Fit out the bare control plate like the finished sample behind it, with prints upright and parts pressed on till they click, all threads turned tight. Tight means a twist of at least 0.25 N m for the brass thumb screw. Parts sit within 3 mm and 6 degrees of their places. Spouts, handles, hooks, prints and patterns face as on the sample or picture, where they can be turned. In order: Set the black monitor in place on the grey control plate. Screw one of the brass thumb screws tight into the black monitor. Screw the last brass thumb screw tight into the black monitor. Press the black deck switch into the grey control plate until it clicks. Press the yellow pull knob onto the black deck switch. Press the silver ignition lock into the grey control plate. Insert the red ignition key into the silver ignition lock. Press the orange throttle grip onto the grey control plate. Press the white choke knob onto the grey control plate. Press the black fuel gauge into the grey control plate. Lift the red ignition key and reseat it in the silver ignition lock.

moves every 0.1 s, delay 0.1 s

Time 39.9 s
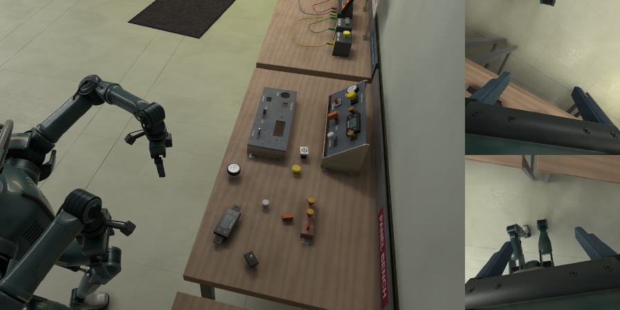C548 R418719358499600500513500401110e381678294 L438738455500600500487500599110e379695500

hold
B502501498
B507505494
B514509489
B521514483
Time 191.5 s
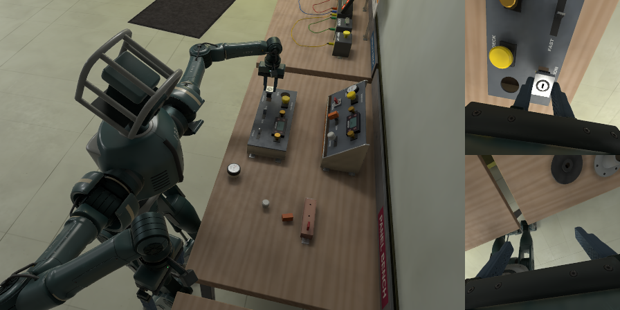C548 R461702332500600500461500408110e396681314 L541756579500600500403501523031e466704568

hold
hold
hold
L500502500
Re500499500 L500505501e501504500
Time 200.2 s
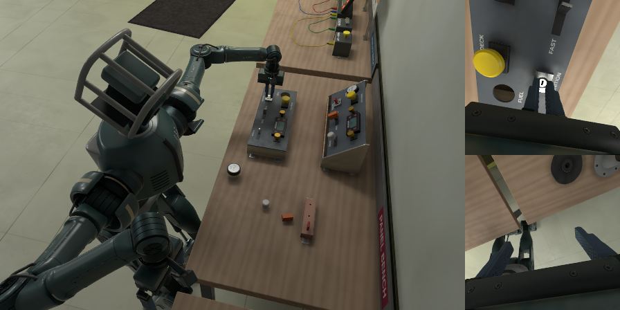C548 R461702332500600500461500408110e396681314 L541763579500600500403500523011e467705568

L500493500500500500513
L500484498
L502478490
L503477479
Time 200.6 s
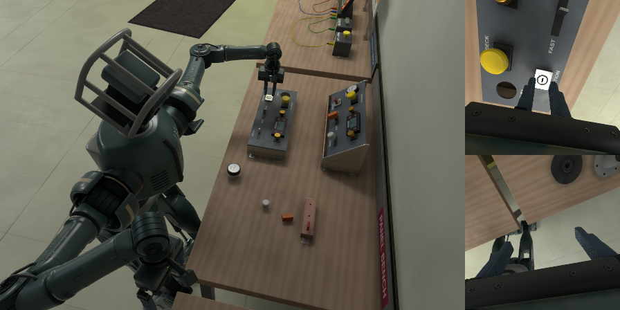C548 R461702332500600500461500408110e396681314 L541757577500600500403500523024e467704568

L505484464e505504500
L507493452
L508499447
L507501446
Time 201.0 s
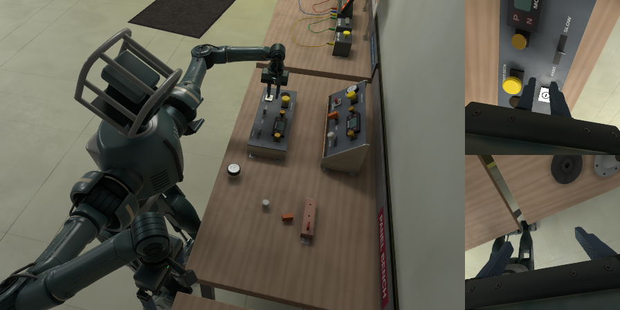C548 R461702332500600500461500408110e396681314 L544752558500600500403500523024e470705568

L507502447
L507502447
L507502447
L507502446
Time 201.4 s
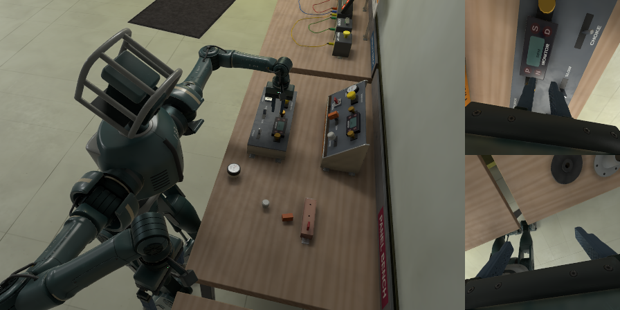C548 R461702332500600500461500408110e396681314 L547753535500600500403500523024e479705565

L507502447
L507502447
L507502447
L507502447
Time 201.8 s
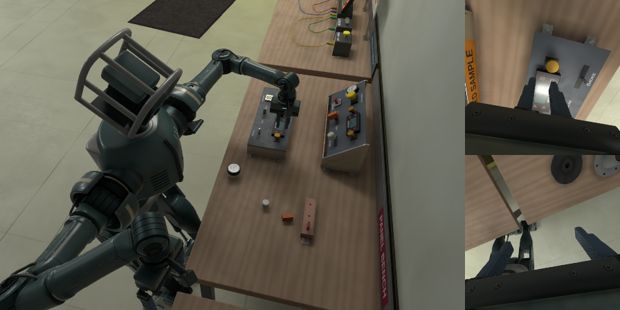C548 R461702332500600500461500408110e396681314 L550754512500600500403500523024e493706559

L508502447
L508502447
L507502447e535501471
L507502447e534500468
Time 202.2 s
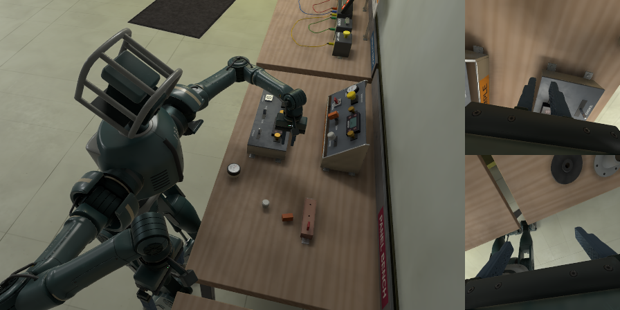C548 R461702332500600500461500408110e396681314 L553755489500600500403500523024e509708548

L507502447e532500465
L507502447
L507501447
L507502447
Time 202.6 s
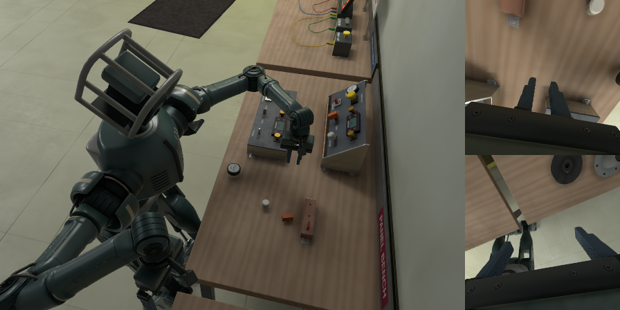C548 R461702332500600500461500408110e396681314 L556755466500600500403500523024e522708531

L507502446
L507502447
L507502447
L507502447
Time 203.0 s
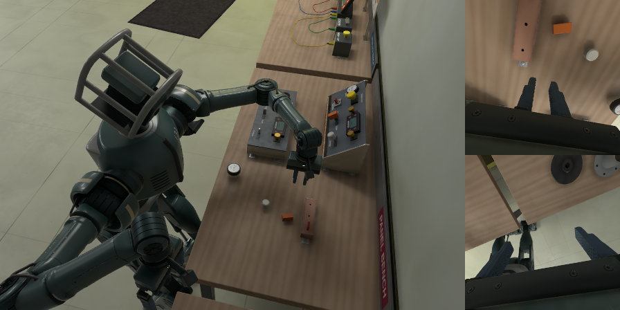C548 R461702332500600500461500408110e396681314 L559756442500600500403499523024e531709510

L507502447
L507502448
L507503453
L506505460
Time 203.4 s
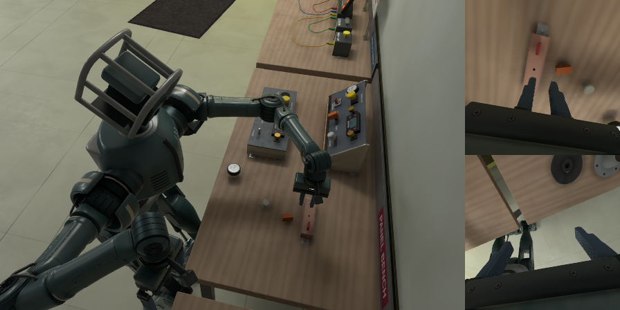C548 R461702332500600500461500408110e396681314 L562757420500600500403499523024e533709488

L504507472499501500500
L502508483
L501506493
L501502498500500499500
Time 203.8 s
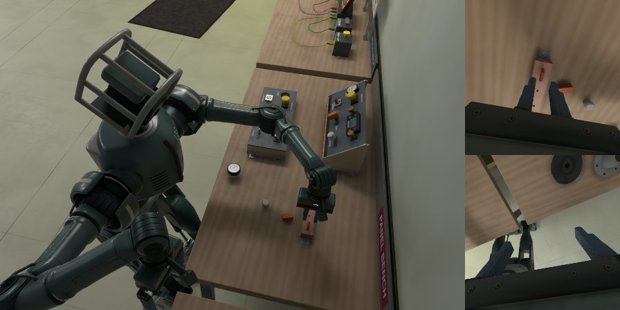C548 R461702332500600500461500408110e396681314 L564760411499600500403499523024e532710479

hold
L500500500
L500501501
L500507501
L500513501
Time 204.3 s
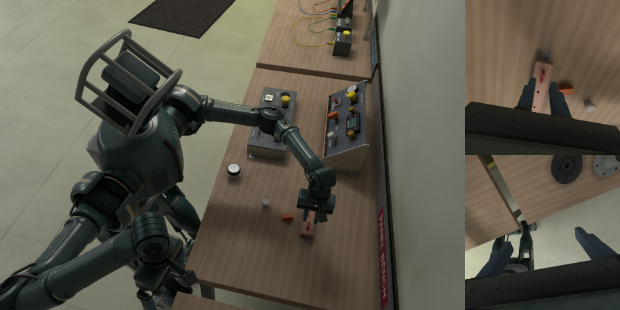C548 R461702332500600500461500408110e396681314 L564760411500600500403500524024e532710479

L500520501
L500523501500499500500
L500520501
L500514500
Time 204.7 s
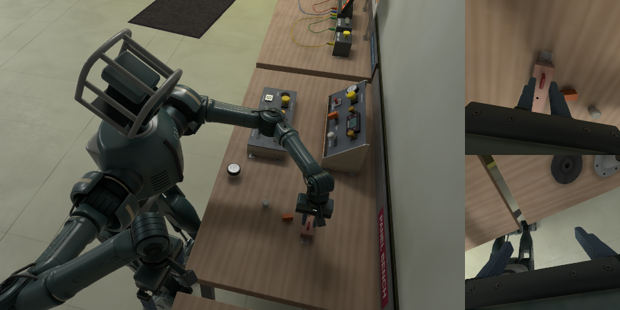C548 R461702332500600500461500408110e396681314 L564769412500600500403500523024e532714479

L500507499
hold
L500500500
L500500500500500500475
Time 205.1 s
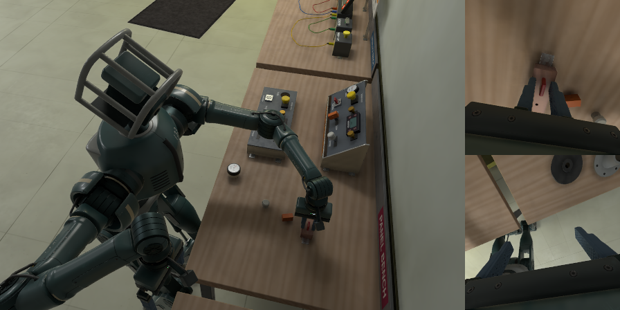C548 R461702332500600500461500408110e396681314 L564772412500600500403500523024e532715479

hold
hold
hold
hold
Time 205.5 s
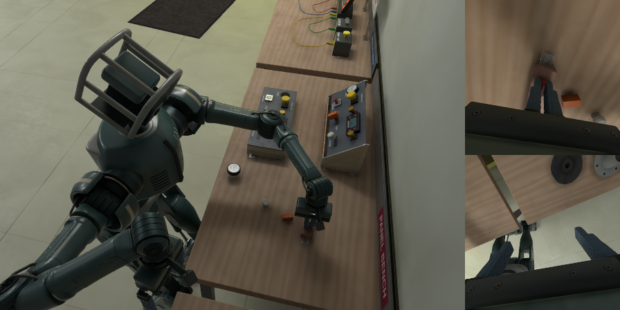C548 R461702332500600500461500408110e396681314 L564772412500600500403500523006e532715479

hold
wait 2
L500492500
L500483501
L500472502
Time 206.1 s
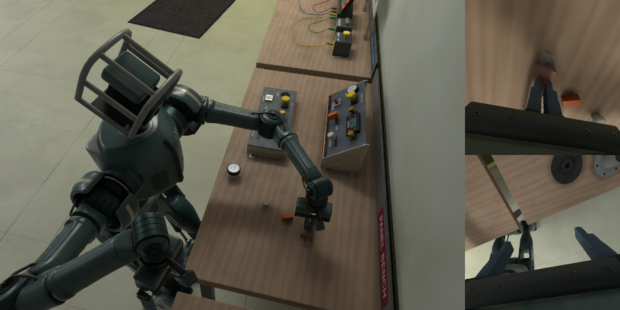C548 R461702332500600500461500408110e396681314 L564769412500600500403500523006e532714479

L499466507
L497471524
L495480541
L494487551
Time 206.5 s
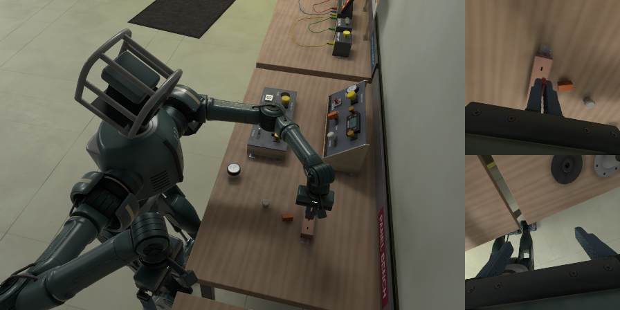C548 R461702331500600500461500408110e396681314 L563757419501600500403501523006e533708490

L493492553
L493495553
L493496553e489496551
L493496554
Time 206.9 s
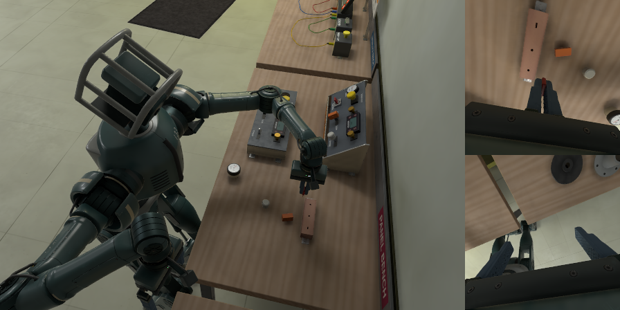C548 R461702332500600500461500408110e396681314 L560754441501600500403501523006e530707513

L493496553
L493497553
L493497553
L493496552
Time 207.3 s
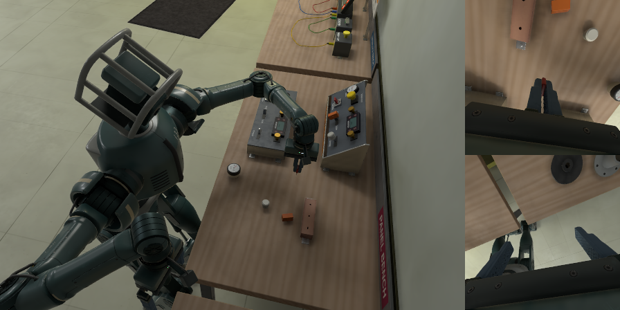C548 R461702332500600500461500408110e396681314 L557752465500600500403500523006e521707533

L493496553
L493496553
L493495553
L493495552
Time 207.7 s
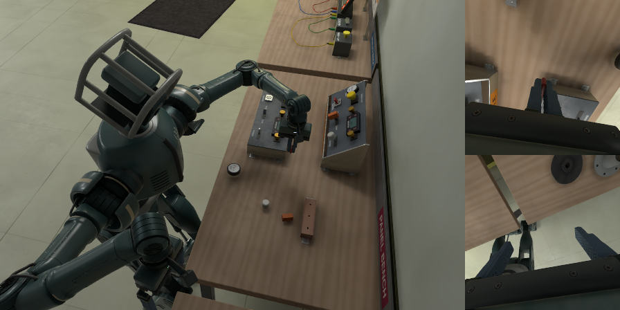C548 R461702332500600500461500408110e396681314 L553750488500600500403500523006e508707549

L493496553
L494496553
L493496553
L493496552
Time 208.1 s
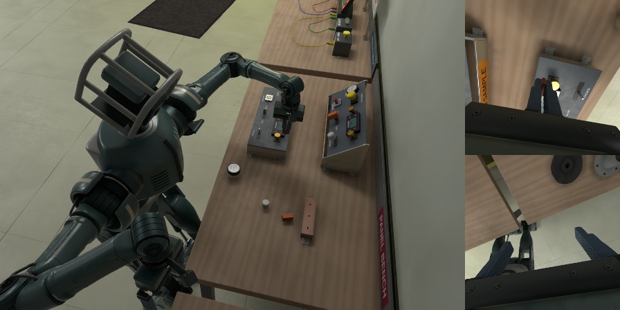C548 R461702332500600500461500408110e396681314 L550748511500600500403500523006e492706560

L493496553
L493496553
L493496552e474501510
L494495552e477503508
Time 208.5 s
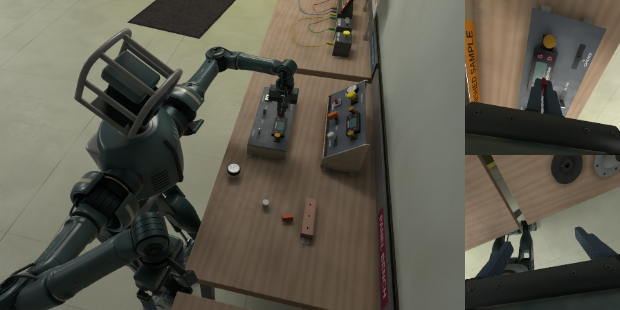C548 R461702332500600500461500408110e396681314 L547747534500600500403500523006e479705565

L494495553e481502506
L493496552e482501505
L492497553
L493500552
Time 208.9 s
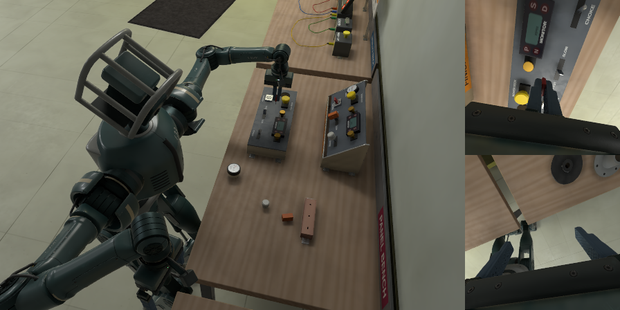C548 R461702332500600500461500408110e396681314 L544745556500600499403500523006e471706568

L493504551
L495513542
L496521530
L498522516
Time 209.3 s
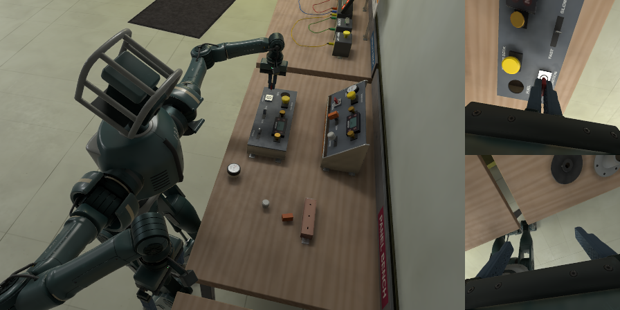C548 R461702332500600500461500408110e396681314 L541749576500600499403500523006e468705568

L500519505
L500511500
hold
hold
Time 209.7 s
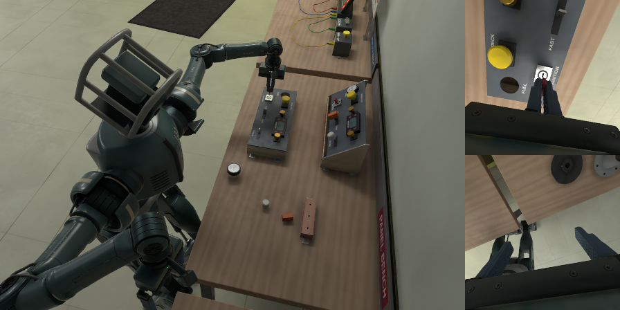C548 R461702332500600500461500408110e396681314 L541755579500600500403500523006e467705568

hold
L500502499e502504501
L500504499
L500505499
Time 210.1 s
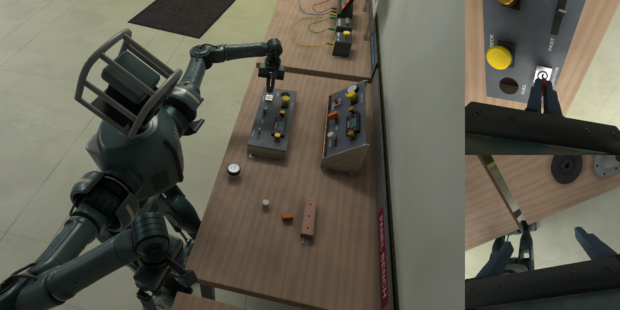C548 R461702332500600500461500408110e396681314 L541756579500600500403500523006e467706568

L500506500
L500507500
L500506500
L500504500
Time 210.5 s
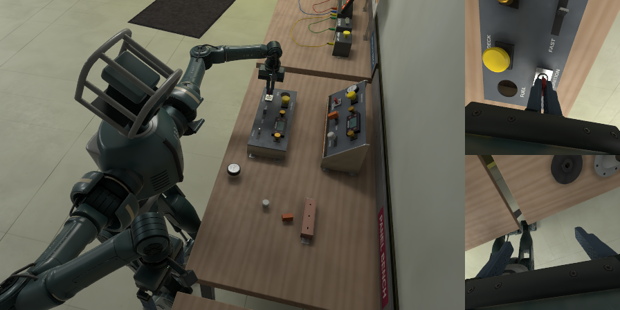C548 R461702332500600500461500408110e396681314 L541759579500600500403500523006e467706568

hold
hold
hold
L500503500
L500506500
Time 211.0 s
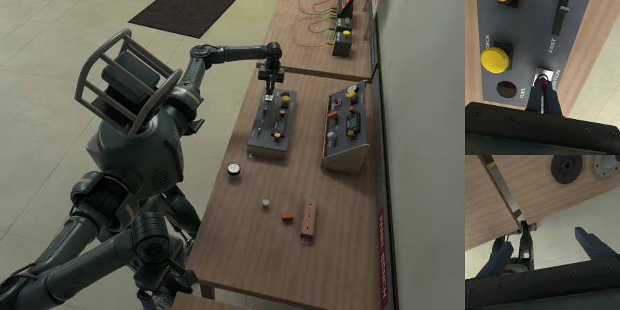C548 R461702332500600500461500408110e396681314 L541760579500600500403500523006e467706568

L500508500
L500509500
L500509500
L500509500
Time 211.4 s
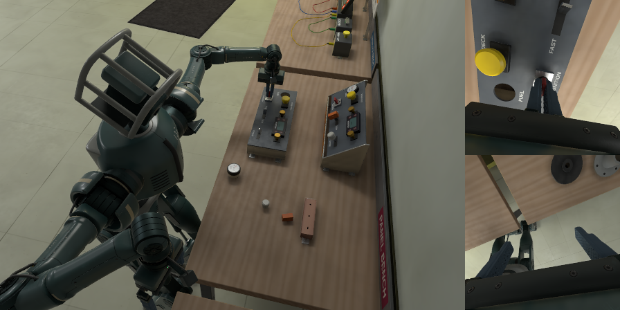C548 R461702332500600500461500408110e396681314 L541763579500600500403500523006e467706568

L501510500
L500511500
L500515500
L500518500
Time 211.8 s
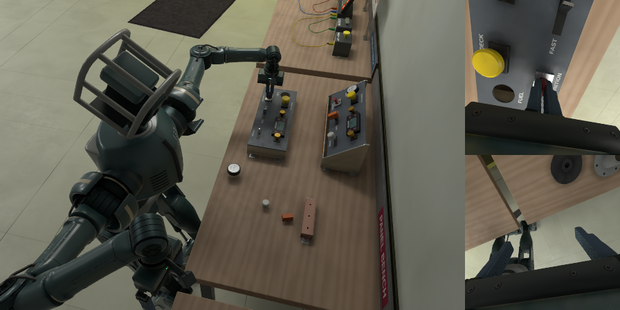C548 R460702331500600500461500408110e396681314 L541763579501600500403501522006e467706568

L500518500
hold
L501516500
hold
L501515500
L501510500
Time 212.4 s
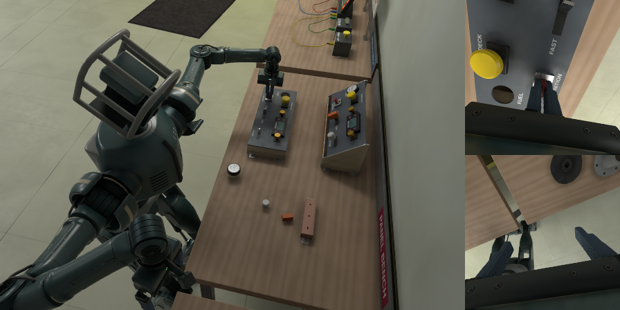C548 R460702331500600500461500408110e396681314 L541764579501600500403501522006e467706568

L501505500
L501501500
L501498500
hold
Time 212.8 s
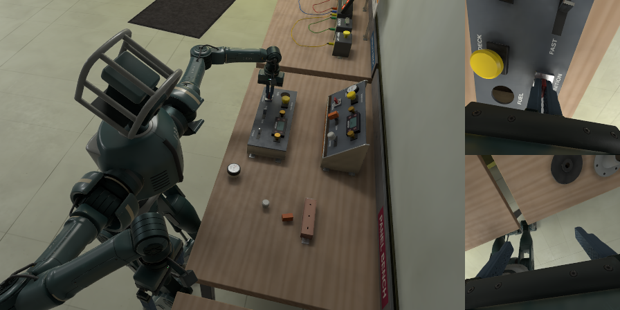C548 R461702332500600500461500408110e396681314 L541764579500600500403500523006e467706568

hold
L501498500
hold
L501498499500501500512
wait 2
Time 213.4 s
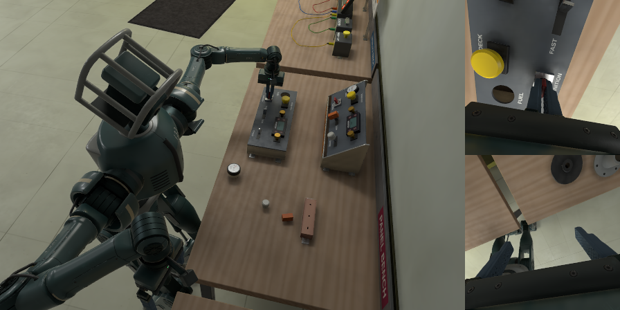C548 R461702332500600500461500408110e396681314 L541763578500600500403500523012e467705568

hold
L499501501
hold
hold
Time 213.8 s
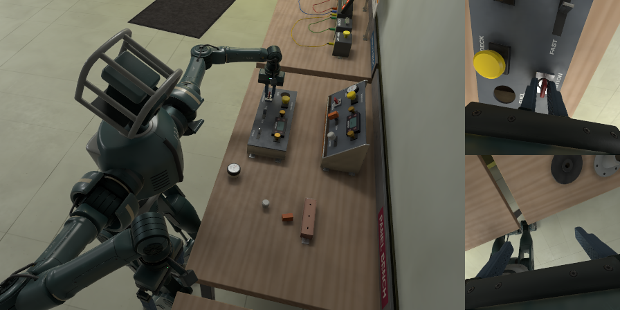C548 R461702332500600500461500408110e396681314 L541763579500600500403500523018e467705568

hold
L500492500500499500500
L500483499500498500518
L501476492500496500500e500504501
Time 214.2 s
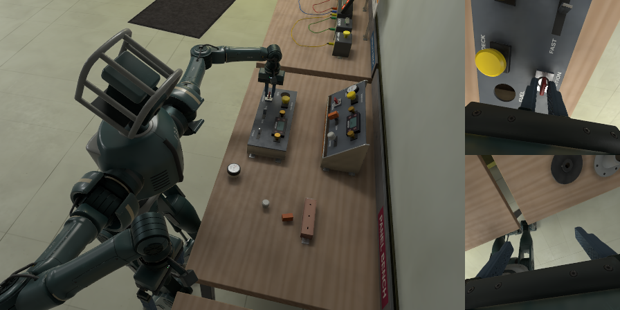C548 R461702332500600500461500408110e396681314 L541760578500600500402500522022e467705568

L501474483500492500500e501504499
L502481467500488500500
L502491452500484500500
L502498445500482500500
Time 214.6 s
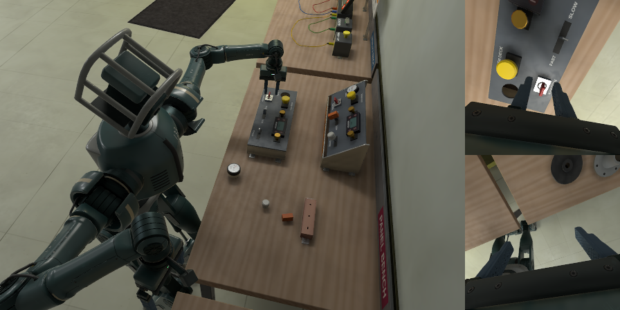C548 R461702332500600500461500408110e396681314 L542752565500600500400500505036e467706568

L502501444500481500500
L503502445500481500500
L503502445499481500500
L503502445499481500500
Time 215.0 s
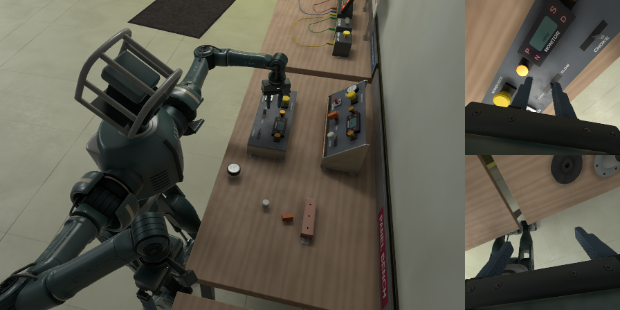C548 R461702332500600500461500408110e396681314 L543752541500600500403500477036e473705567

L503502445500481500500
L502503445500481500500
L502502445499480500500
L503502445499480500500
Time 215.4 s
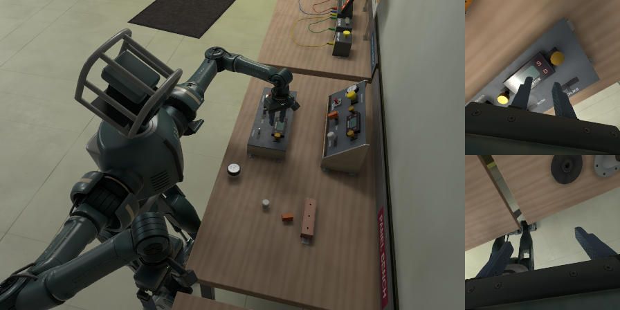C548 R461702332500600500461500408110e396681314 L544753517500600500413500451036e486706563

L503502446500481500500
L503502446500481500500
Re500501500 L502502445499481500500e537500475
L502502445499481499500
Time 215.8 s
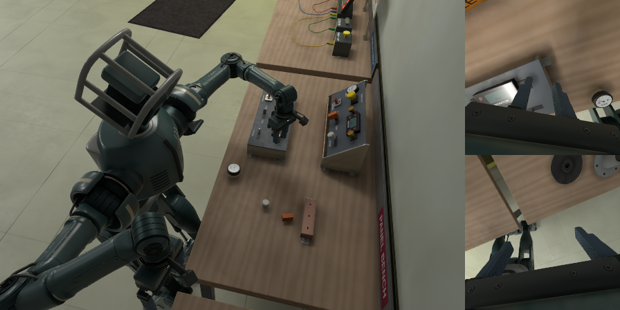C548 R461702332500600500461500408110e396681314 L545754493499600500430500428036e502707554

L503501445500481499500
L503502445500481500500
L503502445499481500500
L502502445499481500500
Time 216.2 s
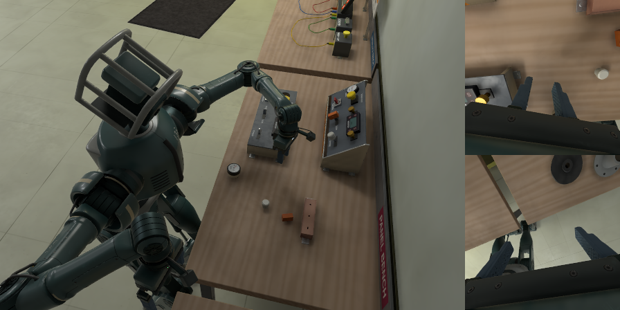C548 R461702332500600500461500408110e396681314 L546755469500600500453500412036e518707538

L502501445500481500500
L502502445500481500500
L502503446500481500500e521498453
L502505447500481499500
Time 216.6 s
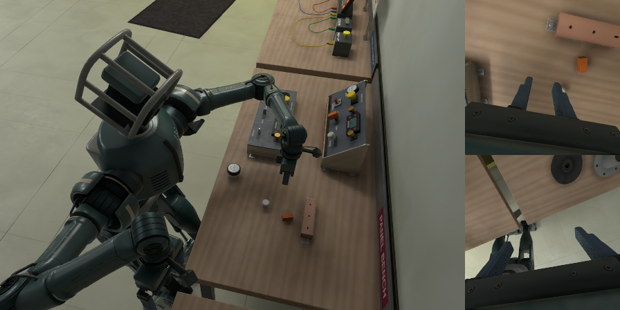C548 R461702332500600500461500408110e396681314 L547756445499600501480500402036e529707517

L502509448499481499500
L502518457499483500500
L502525468500486500500
L501525483500490500500
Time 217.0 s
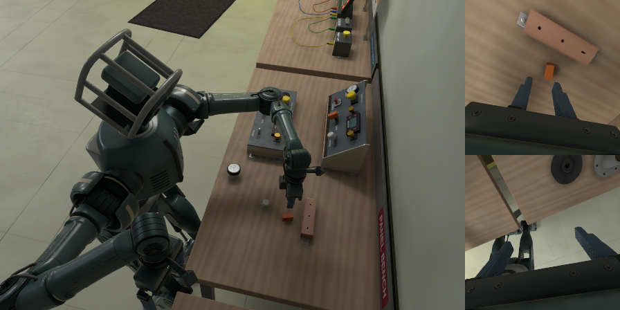C548 R461702332500600500461500408110e396681314 L548763426500600501505501400036e533710499

L500519495499493499500
L500511500499496499500
hold
hold
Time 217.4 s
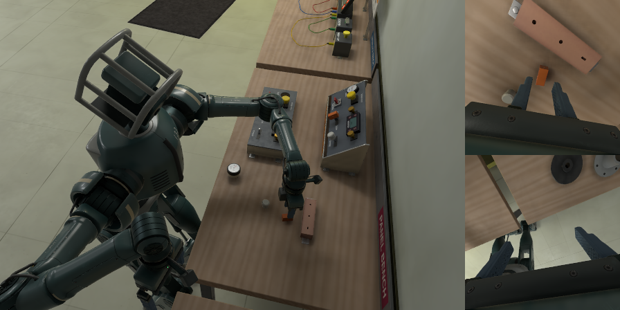C548 R461702332500600500461500408110e396681314 L548768425500600500512500401036e532712498

hold
L500506501
L500513501
L500519501500501500500
L500521500
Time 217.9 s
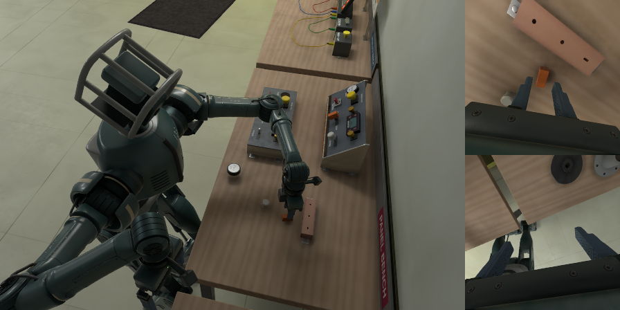C548 R461702332500600500461500408110e396681314 L548772425500600500511500401036e532715498

L500518500
L500512500
L500507500
hold
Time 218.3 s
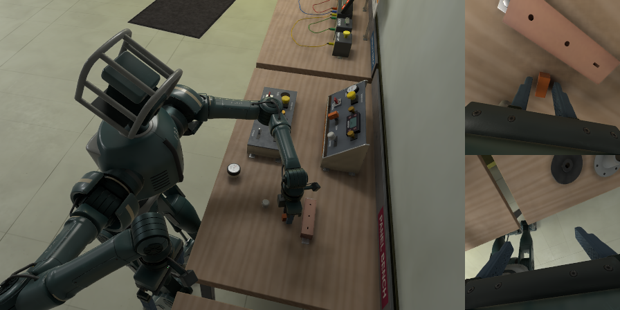C548 R461702332500600500461500408110e396681314 L548779425500600500510500401036e532717498

L500500500
L500499500500500500464
hold
hold
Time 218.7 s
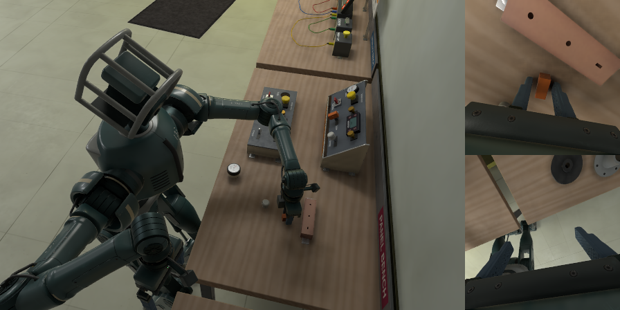C548 R461702332500600500461500408110e396681314 L548779425500600500510500401025e532717498

L500500500
hold
hold
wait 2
L500493500
